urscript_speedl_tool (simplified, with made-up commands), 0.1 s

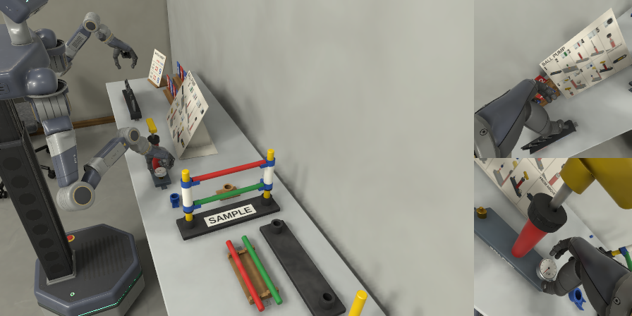R -305 939 1211, 0 100 0, 83 0 56, 58, tips 15 10 124, 23 83 125, 6 83 125, -10 40 66, -22 39 60. L -518 668 1658, -1 100 0, -93 -1 -37, 46, tips 15 -16 124, 23 -77 126, 7 -77 125, -10 -40 66, -21 -39 59. Base. Camera 1012, 1 59 81, 100 -2 0

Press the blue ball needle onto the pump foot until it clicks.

right: speedl(in_tool([-0.050, 0.043, -0.081, 0.00, 0.00, 0.27]), a=5)
right: rq_move(162)
right: set_thumb([0.000, 0.000, 0.000])
right: set_index([0.000, 0.000, 0.000])
right: set_middle([0.000, -0.017, 0.000])
right: set_ring([0.000, 0.000, 0.000])
right: set_little([0.000, 0.000, 0.000])
left: speedl(in_tool([0.000, 0.000, 0.000, 0.00, 0.00, 0.00]), a=5)
left: rq_move(132)
left: set_thumb([0.000, 0.000, 0.000])
left: set_index([0.000, 0.000, 0.000])
left: set_middle([0.000, 0.000, 0.000])
left: set_ring([0.000, 0.000, 0.000])
left: set_little([0.000, 0.000, 0.000])
set_base([0.000, 0.000, 0.00])
